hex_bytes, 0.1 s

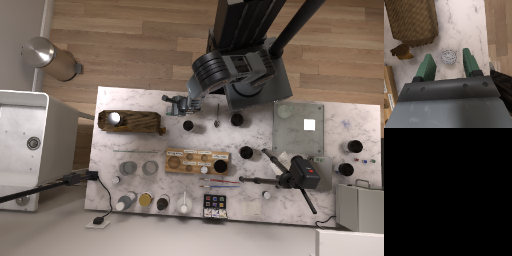R -117 1096 214, -66 75 5, 7 0 100, 58. Base. Camera 1175, 0 100 10, 100 0 0

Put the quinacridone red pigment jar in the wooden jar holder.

7CB7F589A80080080060B800800800
